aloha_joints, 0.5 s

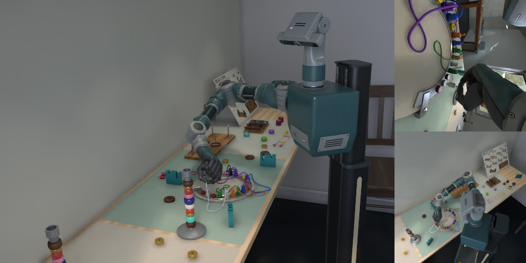R joints 82 65 -102 115 137 -43 -141, 426 -64 62, 47 58 -66, -79 62 -1, 0, tips 17 41 106, 19 51 108, 7 46 62, -10 43 56, -22 42 51. Torso joints 625. Base. Camera 679 1215 699, -17 -93 -32, -98 20 -6
[1.427, 1.128, -1.782, 2.014, 2.389, -0.751, -2.453, 0.00, 0.017, 0.041, 0.106, 0.019, 0.051, 0.108, 0.007, 0.046, 0.062, -0.010, 0.043, 0.056, -0.022, 0.042, 0.051, 0.625, 0.000, 0.000, 0.000]

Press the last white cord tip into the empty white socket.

[1.410, 1.116, -1.782, 2.005, 2.385, -0.740, -2.461, 0.00, 0.020, 0.053, 0.098, 0.022, 0.039, 0.099, 0.007, 0.046, 0.062, -0.010, 0.043, 0.056, -0.021, 0.042, 0.051, 0.625, 0.000, 0.000, 0.000]
